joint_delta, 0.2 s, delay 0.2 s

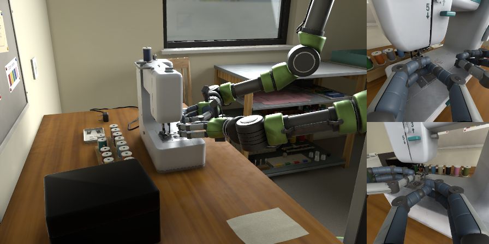R joints 25 3 67 82 -97 -17, 560 -194 107, 82 56 -11, 56 -83 0, 0, tips 0 0 142, 12 2 145, -12 2 145. L joints -25 5 69 92 -46 -10, 582 -117 108, 84 -51 -17, -53 -85 -6, 0, tips 0 4 144, 12 -3 146, -12 -3 145. Torso joints 664. Base. Camera 721 726 433, -16 -93 -34, -99 17 0

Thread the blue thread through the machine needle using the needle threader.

R501479580509491557501t500518488i500484491m500485492 L500482576445500578500t500495498i500504498m500504498 T469 B500500500
